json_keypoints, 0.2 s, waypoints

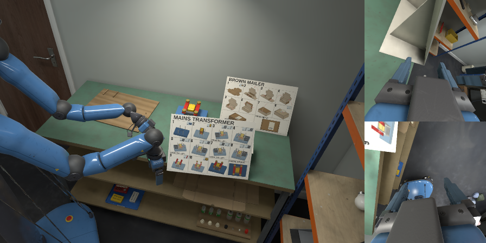R 590 -242 997, 0 0 -100, 0 -100 0, 94. L 678 -51 996, 52 -64 -57, -44 -77 47, 70. Base. Camera 389 -942 1936, 32 69 -65, 92 -38 4
{"right": {"points": [590.6, -241.5, 1117.2, 590.5, -184.5, 997.2, 590.5, -298.5, 997.2]}, "left": {"points": [615.8, 25.6, 1063.7, 658.2, -85.9, 1016.7, 697.5, -16.6, 974.3]}, "base": [0.0, 0.0, 0.000]}

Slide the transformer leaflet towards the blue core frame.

{"right": {"points": [590.3, -241.2, 1117.0, 590.2, -184.3, 997.0, 590.2, -298.3, 997.1]}, "left": {"points": [615.0, 19.7, 1063.7, 658.2, -92.4, 1018.7, 695.6, -23.5, 973.9]}, "base": [0.3, -0.2, 0.000]}
